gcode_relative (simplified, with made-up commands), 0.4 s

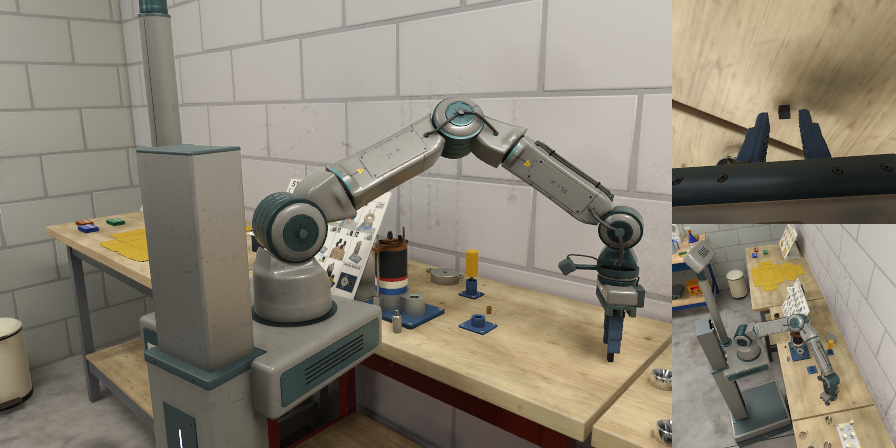R 424 -478 39, 0 -1 -100, 93 37 0, 30. Base. Camera -626 -652 500, 76 61 -22, 62 -79 -3

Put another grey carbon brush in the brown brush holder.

G91 G1 X0.0 Y0.0 Z-12.5 A0.3 B-0.2 C-0.1 S29.8
